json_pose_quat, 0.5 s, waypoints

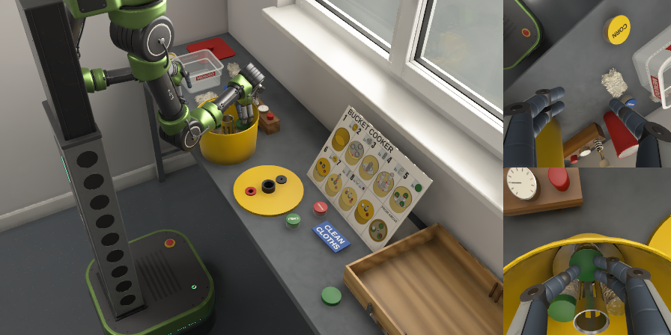R 478 22 918, 0 -1 -100, -4 -100 1, 18, tips 0 -18 145, 12 17 147, -12 16 147. L 359 279 917, 34 7 -94, 64 71 29, 65, tips 0 41 145, 12 -40 147, -12 -40 147. Base. Camera -252 -1405 2152, 35 65 -68, 88 -48 -1
{"right": {"position": [0.478, 0.022, 0.918], "rotation": [0.005, 1.000, -0.021, 0.000], "gripper": 0.018, "thumb": [0.000, -0.018, 0.145], "index": [0.012, 0.017, 0.147], "middle": [-0.012, 0.016, 0.147]}, "left": {"position": [0.359, 0.279, 0.917], "rotation": [0.149, 0.366, 0.913, 0.096], "gripper": 0.065, "thumb": [0.000, 0.041, 0.145], "index": [0.012, -0.040, 0.147], "middle": [-0.012, -0.040, 0.147]}, "base": [0.000, 0.000, 0.000]}

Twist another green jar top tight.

{"right": {"position": [0.478, 0.022, 0.920], "rotation": [-0.001, 0.941, -0.338, 0.003], "gripper": 0.017, "thumb": [0.000, -0.017, 0.146], "index": [0.012, 0.016, 0.147], "middle": [-0.012, 0.017, 0.146]}, "left": {"rotation": [0.148, 0.367, 0.913, 0.097]}}
